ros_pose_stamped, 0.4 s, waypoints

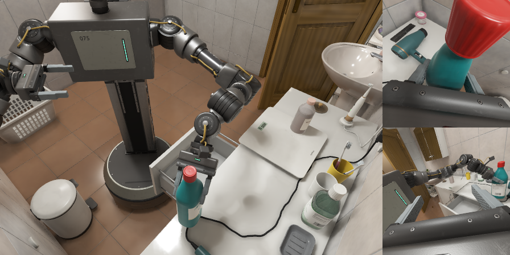R 394 -65 1245, -9 99 -7, 99 9 -5, 110. L 705 287 1055, 73 -32 -60, -40 -92 0, 69. Camera 1027 257 1700, -67 7 -74, 9 100 1
right_pose: {position: {x: 0.3944, y: -0.0648, z: 1.2450}, orientation: {x: -0.508, y: -0.526, z: -0.446, w: 0.516}}
right_gripper: {position: 0.1100}
left_pose: {position: {x: 0.7051, y: 0.2866, z: 1.0554}, orientation: {x: 0.876, y: -0.184, z: 0.437, w: 0.091}}
left_gripper: {position: 0.0691}

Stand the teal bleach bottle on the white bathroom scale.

right_pose: {position: {x: 0.3939, y: -0.0645, z: 1.2451}, orientation: {x: -0.508, y: -0.526, z: -0.446, w: 0.516}}
left_pose: {position: {x: 0.6352, y: 0.4320, z: 1.0597}, orientation: {x: 0.894, y: -0.029, z: 0.447, w: 0.016}}
left_gripper: {position: 0.0591}
